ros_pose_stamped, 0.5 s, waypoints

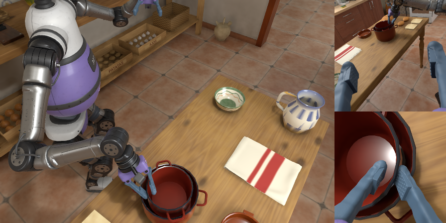R 392 -678 129, 39 -37 -84, -92 -24 -32, 13. L 453 61 377, -10 -97 -21, -99 9 5, 100. Camera 412 -1015 868, 8 67 -73, 99 -12 0
right_pose: {position: {x: 0.3924, y: -0.6779, z: 0.1289}, orientation: {x: 0.735, y: -0.618, z: 0.280, w: 0.020}}
right_gripper: {position: 0.0125}
left_pose: {position: {x: 0.4533, y: 0.0608, z: 0.3770}, orientation: {x: 0.535, y: -0.564, z: 0.410, w: 0.477}}
left_gripper: {position: 0.1000}

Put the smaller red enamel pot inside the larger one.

right_pose: {position: {x: 0.3889, y: -0.6768, z: 0.1700}, orientation: {x: 0.735, y: -0.618, z: 0.279, w: 0.019}}
right_gripper: {position: 0.0130}
left_pose: {position: {x: 0.4530, y: 0.0604, z: 0.3771}, orientation: {x: 0.536, y: -0.564, z: 0.410, w: 0.477}}
